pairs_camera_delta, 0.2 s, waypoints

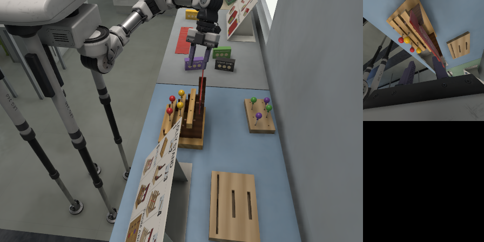R 60 -215 958, -19 91 38, 89 32 -32, 44. Base. Camera 856, -1 -70 -71

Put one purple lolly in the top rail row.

position x=+49 y=+11 z=+3 rotation rx=+7.1 ry=+13.8 rz=+7.2 | base forward=+0 left=+0 turn_left=+0.0
